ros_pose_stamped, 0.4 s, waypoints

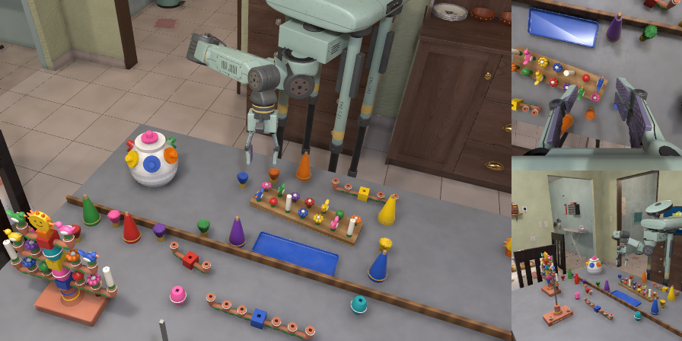R 620 148 207, 18 16 -97, 51 -86 -5, 63. Base. Camera 1468 773 1085, -60 -45 -66, -63 78 3
pose: {position: {x: 0.6201, y: 0.1476, z: 0.2072}, orientation: {x: -0.958, y: -0.261, z: -0.108, w: 0.056}}
gripper: {position: 0.0628}
base: {forward: 0.0000, left: 0.0000, turn_left: 0.000}

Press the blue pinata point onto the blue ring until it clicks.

pose: {position: {x: 0.5723, y: 0.2939, z: 0.1879}, orientation: {x: -0.948, y: -0.251, z: -0.176, w: 0.085}}
base: {forward: -0.0001, left: 0.0000, turn_left: 0.000}
